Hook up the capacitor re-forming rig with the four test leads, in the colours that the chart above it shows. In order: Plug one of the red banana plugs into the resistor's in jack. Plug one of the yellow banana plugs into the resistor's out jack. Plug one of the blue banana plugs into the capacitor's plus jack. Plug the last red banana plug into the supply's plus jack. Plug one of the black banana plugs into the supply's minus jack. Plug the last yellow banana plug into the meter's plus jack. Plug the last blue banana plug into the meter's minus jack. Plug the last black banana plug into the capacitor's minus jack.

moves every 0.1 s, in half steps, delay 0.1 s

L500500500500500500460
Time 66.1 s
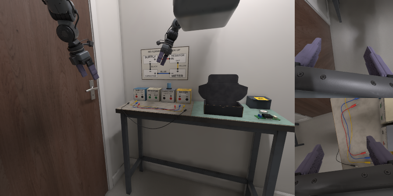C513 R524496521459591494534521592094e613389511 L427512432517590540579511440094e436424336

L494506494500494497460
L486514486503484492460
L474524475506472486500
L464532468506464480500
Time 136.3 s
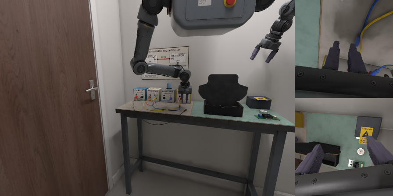C513 R689496494483591538598521495094e705389406 L572572516507596528403500525022e487498478

L464512509e470484509
L460504510e466484508
L467506509
L483516505
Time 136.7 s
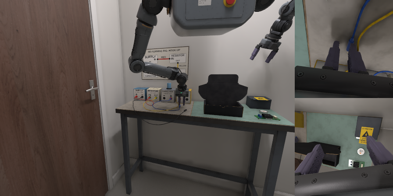C513 R688496494482591538598521495094e705389406 L565576517507596528403500525022e482495480

L493522501
L497514500
L500504500
hold
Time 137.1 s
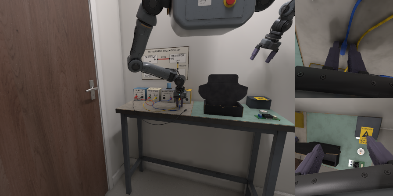C513 R689496494482591538598521495094e705389406 L563580518507596528403500525022e481494480

L501500499500500500478
hold
hold
hold
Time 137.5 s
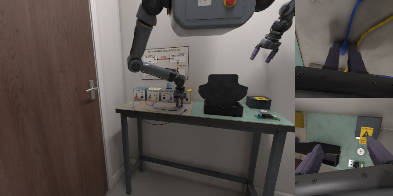C513 R688496494482591538598521495094e705389406 L563580518507596528403500525022e481495480

hold
hold
hold
hold
L501486501
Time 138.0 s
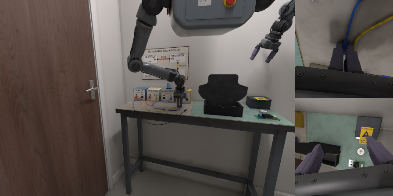C513 R688496494482591538598521495094e705389406 L563580518507596528403500525011e481495480

L507472504500504500500
L528466512500508500500
L553466521500512500500
L564474530500512500500e559506524
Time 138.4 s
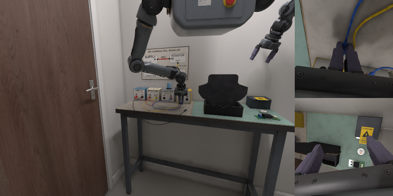C513 R688497494482591538598521495094e705389406 L567574519508596527404500529011e483495480

L559486535500510500500e559500530
L540496534500508500500e543496525
L522500526
L508500514
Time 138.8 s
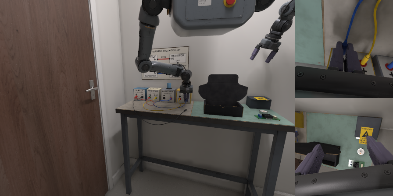C513 R689496494482591538598521495094e705389406 L578571527510596527407500536011e494496485

L501500504
hold
hold
L501500504
L503500509
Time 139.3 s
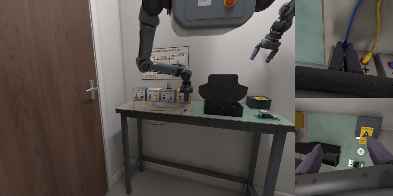C513 R688496494482591538598521495094e705389406 L579571528510596527407500536011e495495486

L504500510
L503500509
hold
hold
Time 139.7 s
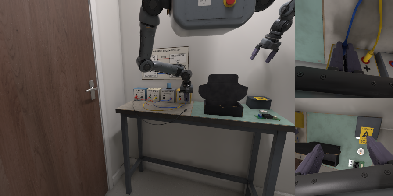C513 R688496494482591538598521495094e705389406 L579571530510596527407500536011e497495487

L504500510
L507498519
L509496524503500500500
L509494527506500497500
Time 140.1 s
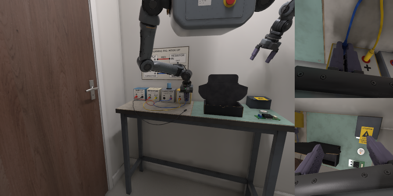C513 R688497494482591538598521495094e705389406 L580571531510596526407500536011e498495488

L512490530507498496500
L513486537510498496500
L513486537
L509488527
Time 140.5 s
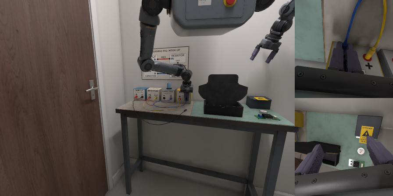C513 R688497493482591538598521495094e705389406 L580571533510596528407499536011e498494489

L505494514503498497500
L500498500497498500500
L497500497
hold
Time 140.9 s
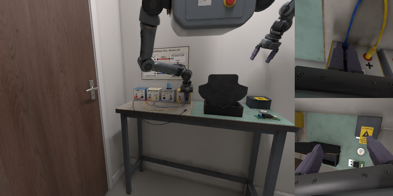C513 R689496494482591538598521495094e705389406 L580571533510596527407500536011e499495488

hold
L499500499499500501512
hold
hold
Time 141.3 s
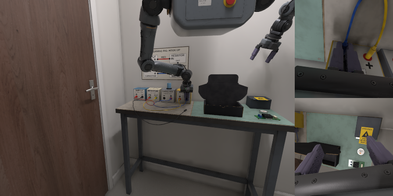C513 R689496494482591538598521495094e705389406 L580571533510596526407500536011e498495488

hold
hold
hold
L499492496
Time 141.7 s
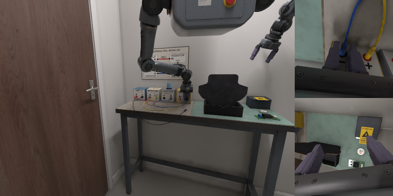C513 R688496494482591538598521495094e705389406 L580571532510596526407500536023e499495488

L497480491
L491468476500502500500e486504488
L483464450500506500500e475510477
L475474427500510500500e464514462
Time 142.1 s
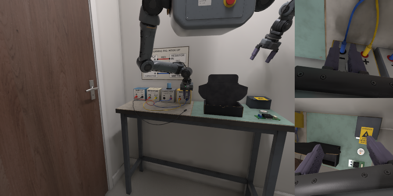C513 R689496494482591538598521495094e705389406 L579565528510596526407500537023e497496486

L470492413500514500500e453510459
L466506403499516501500e444502465
L466510400499516501500e441496470
L467508402500516500500e440488477
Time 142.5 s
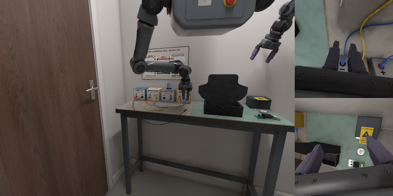C513 R688496494482591538598521495094e705389406 L572564508513596525412500547023e487498478

L468508406497516500500e442484486
L472506421497512500500e455482496
L483504447500508500500
L489502471500506500500
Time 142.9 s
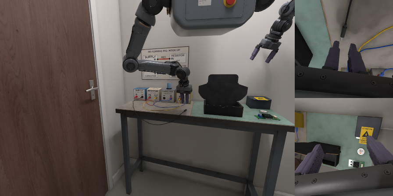C513 R688497494482591538598521495094e705389406 L566565489515596523417500556023e475494475

L496502490
hold
hold
L500500500
L500504500
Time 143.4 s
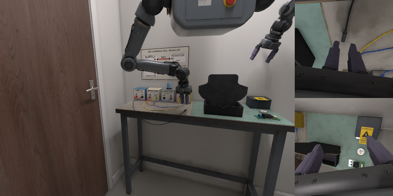C513 R688496494482591538598521495094e705389406 L565566487516596522418500557023e472493476

L503514503
L504528507500502500500
L507540510500504500500
L507544510500504500500
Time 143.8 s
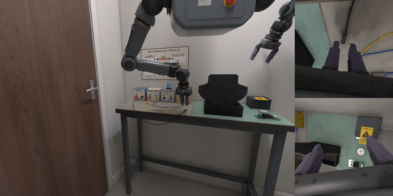C513 R688496494482591538598521495094e705389406 L565569487516596522418500558023e473492478

L504538507
L501530504
L500524500
L500514500
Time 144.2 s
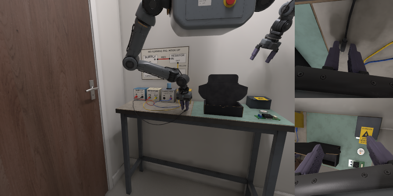C513 R688496494482591538598521495094e705389406 L566578489516596522419500559023e475492481

L500506500
hold
L500500500500500500478
hold
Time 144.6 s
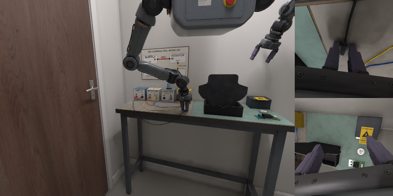C513 R688496494482591538598521495094e705389406 L566580489516596522419500559023e476492481

hold
hold
hold
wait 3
L501484499
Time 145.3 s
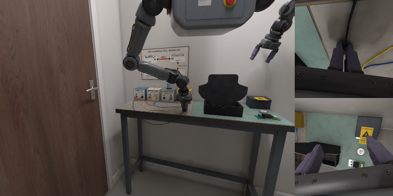C513 R688496494482591538598521495094e705389406 L566580489516596522419500559011e476492481

L500464500500498500500e493498496
L494442508500494500500e488502484
L487428524500492500500e487510469
L468446547500490500500e484504471
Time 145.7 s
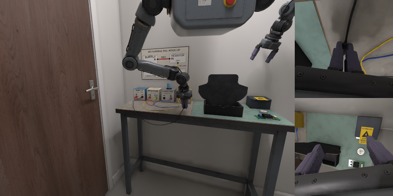C513 R689496494482591538598521495094e705389406 L566572490516596522418500557011e474492480

L451470571500488500500e478490491
L444488583499488501500e474480508
L443498588500488503500e473476518
L441502589501488501500
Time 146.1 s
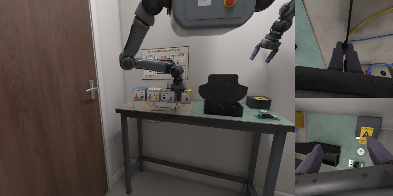C513 R688496494482591538598521495094e705389406 L556563504514596523414501550011e469490477

L441500589500490500500
L441498589500490500500
L441498589500488500500
L443500585500488500500
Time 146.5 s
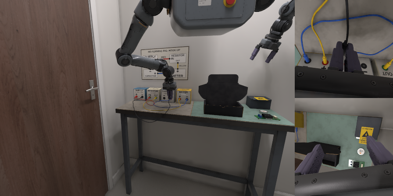C513 R688496494482591538598521495094e705389406 L543564524511596524410500543011e464484481

L448504579500490500500
L465522559500494500500
L483538538
L499536525503498500500
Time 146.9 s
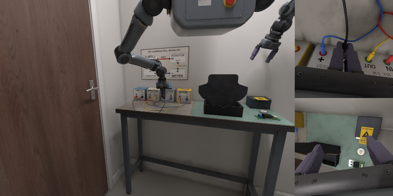C513 R688496494482591538598521495094e705389406 L532566541510597524407500536011e462481484

L508522523e515502513
L507508513500500500500
hold
L500500500
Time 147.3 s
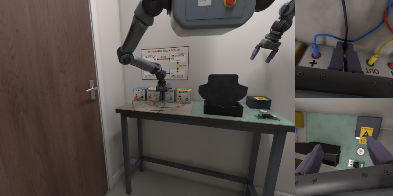C513 R689496494482591538598521495094e705389406 L533571545510596525407500536011e465482486

hold
hold
L501500504
L504500507
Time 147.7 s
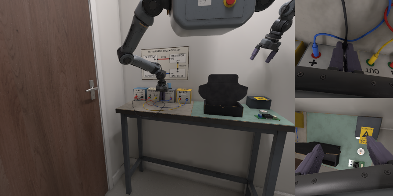C513 R688496494482591538598521495094e705389406 L533571546510596525407500536011e466482486

L505500509
L503500509
hold
hold
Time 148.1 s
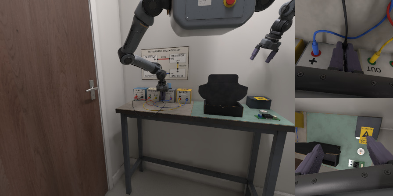C513 R688496494482591538598521495094e705389406 L534571547510596525407500536011e467482487

L504500510
L507498519
L508496523504500499500
L509494527506500497500
L511490531507498496500
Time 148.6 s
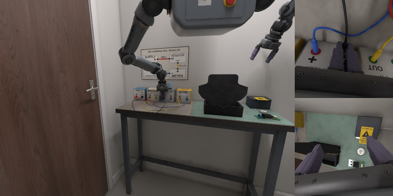C513 R688497494482591538598521495094e705389406 L534571549509596525407500536011e468482488

L513486537510498496500
L513486537
L511488529
L504494513503498497500
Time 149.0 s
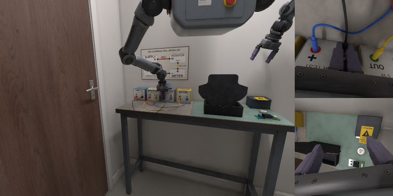C513 R688497493482591538598521495094e705389406 L535571550510596526407500536011e469482489

L500498500497498500500
L497500497
hold
hold
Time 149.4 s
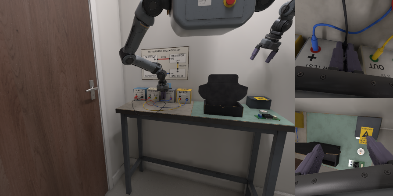C513 R689496494482591538598521495094e705389406 L535571550510596525406500535011e469483488

L499500499499500501512
hold
hold
hold
